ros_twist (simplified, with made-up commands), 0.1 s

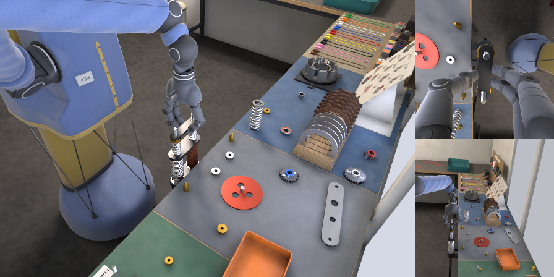R 638 -66 142, -1 0 -100, -100 3 1, 24, tips 0 -24 176, 15 23 178, -15 23 177. Base. Camera 1088 -664 782, -38 63 -68, 84 54 3

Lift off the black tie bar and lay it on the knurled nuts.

twist: {linear: {x: 0.002, y: 0.000, z: 0.066}, angular: {x: 0.00, y: 0.00, z: 0.00}}
gripper: {position: 0.009}
thumb: {thumb_x: 0.000, thumb_y: 0.000, thumb_z: 0.000}
index: {index_x: 0.000, index_y: 0.000, index_z: 0.000}
middle: {middle_x: 0.000, middle_y: -0.013, middle_z: 0.005}
cmd_vel: {linear: {x: 0.000, y: 0.000}, angular: {z: 0.00}}
